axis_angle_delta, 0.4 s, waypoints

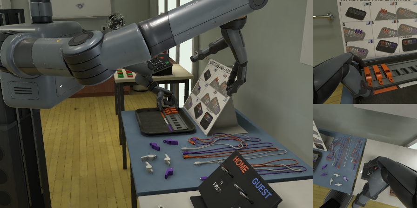R 589 -138 385, -62 24 -75, 78 15 -61, 96, tips 17 -13 122, 29 106 123, 6 107 125, -18 107 121. L 357 638 23, 26 -49 -83, -89 -45 -2, 40, tips 17 -8 123, 27 -85 125, 6 -44 71, -13 -40 64. Base. Camera 597 -975 558, -18 94 -30, 98 18 -1

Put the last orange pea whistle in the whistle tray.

right position: 0.0 0.1 0.0; thumb: 0.0 0.0 0.0; index: 0.0 0.0 0.0; middle: 0.0 0.0 0.0; ring: 0.0 0.0 0.0
left position: 0.0 0.1 -0.1; rotation: 0.14 -0.99 -0.03 0.1; gripper: 4.4; thumb: 0.1 0.4 0.0; index: 0.0 -0.4 0.0; middle: 0.0 0.0 0.0; ring: 0.0 0.0 0.1
base: 0.0 0.0 0.0
